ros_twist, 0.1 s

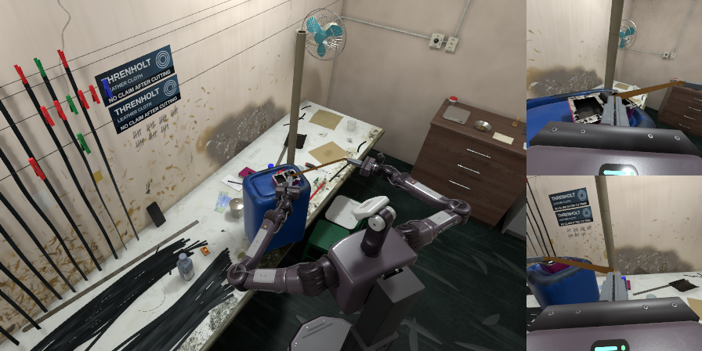R 615 -333 523, 82 58 -3, 58 -82 -3, 2. L 611 29 529, 83 -56 -8, -56 -83 4, 2. Base. Camera -429 654 1706, 66 -30 -69, -41 -91 1

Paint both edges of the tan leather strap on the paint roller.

right_twist: {linear: {x: 0.000, y: 0.114, z: 0.000}, angular: {x: 0.00, y: 0.00, z: 0.00}}
right_gripper: {position: 0.000}
left_twist: {linear: {x: -0.001, y: 0.116, z: -0.003}, angular: {x: -0.03, y: -0.12, z: 0.01}}
left_gripper: {position: 0.000}
cmd_vel: {linear: {x: 0.000, y: 0.000}, angular: {z: 0.00}}
